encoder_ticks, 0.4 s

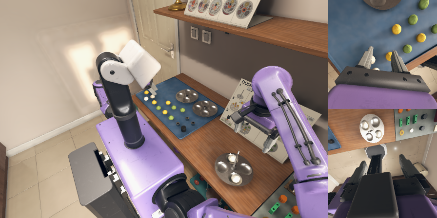R joints 152 53 67 112 0 -130 103, 369 -209 398, 0 0 -100, 0 -100 0, 94. L joints 102 94 69 74 92 82 -89, 449 620 93, 33 -28 -90, -63 -78 1, 52. Torso joints 766. Base. Camera -27 -378 863, 36 66 -66, 83 -54 -10
3775,2657,2809,3319,2049,563,3223,94,3207,3117,2834,2891,3093,2980,1040,52,766,0,0,2048

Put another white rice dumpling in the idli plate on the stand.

3776,2657,2808,3319,2050,562,3224,94,3179,3049,2789,2722,3184,2981,914,52,766,0,0,2048
